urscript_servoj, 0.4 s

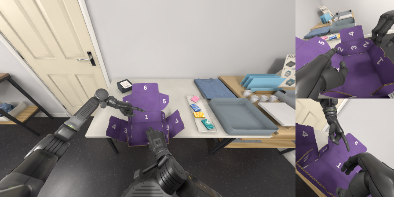R joints 5 20 -58 138 -33 -76 44, 324 -13 896, 46 11 -88, 85 24 47, 39, tips 15 20 124, 23 74 125, 6 74 125, -10 40 66, -22 39 60. L joints 47 31 -40 78 96 -81 -37, 462 114 885, -35 -26 -90, -33 93 -15, 0, tips 33 -79 95, 27 -143 97, 6 -40 64, -10 -38 58, -22 -38 55. Torso joints 312. Base. Head 0 41. Camera 88 1 1409, 73 0 -68, 0 -100 0
servoj([0.0795, 0.3539, -1.0196, 2.4100, -0.5761, -1.3233, 0.7652]) # right
rq_move(152) # right
set_thumb([0.015, 0.020, 0.124]) # right
set_index([0.023, 0.074, 0.125]) # right
set_middle([0.006, 0.074, 0.125]) # right
set_ring([-0.010, 0.040, 0.066]) # right
set_little([-0.022, 0.039, 0.060]) # right
servoj([0.8134, 0.5467, -0.6971, 1.3603, 1.6732, -1.4187, -0.6540]) # left
rq_move(255) # left
set_thumb([0.033, -0.079, 0.095]) # left
set_index([0.027, -0.143, 0.097]) # left
set_middle([0.006, -0.040, 0.064]) # left
set_ring([-0.010, -0.038, 0.058]) # left
set_little([-0.022, -0.038, 0.055]) # left
set_torso([0.312])
set_base([0.000, 0.000, 0.0000])
set_head([0.0008, 0.7208])

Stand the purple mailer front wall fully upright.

servoj([-0.0702, 0.2733, -1.1253, 2.3165, -0.9909, -1.3327, 0.9617]) # right
set_thumb([0.015, 0.020, 0.125]) # right
set_middle([0.006, 0.074, 0.126]) # right
set_little([-0.021, 0.039, 0.060]) # right
servoj([0.8118, 0.5490, -0.6955, 1.3642, 1.6719, -1.4150, -0.6527]) # left
set_middle([0.006, -0.041, 0.064]) # left
set_ring([-0.009, -0.037, 0.059]) # left
set_little([-0.022, -0.037, 0.055]) # left
set_base([0.000, 0.000, -0.0001])
